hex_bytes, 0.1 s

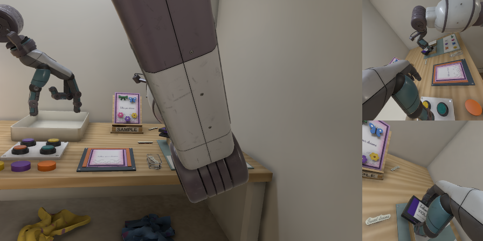R 0 226 955, 11 99 -6, 47 0 88, 59, tips 21 17 153, 29 96 155, 5 97 155. L -352 148 786, 1 100 1, -73 1 -68, 68, tips 21 2 153, 21 -118 154, 9 -54 93. Base. Camera 279, 1 20 98, 100 -7 0

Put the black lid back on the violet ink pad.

8108068298008008009FA8008008008008008008008008008008008008008008006E2800800800800800800800800800800800800
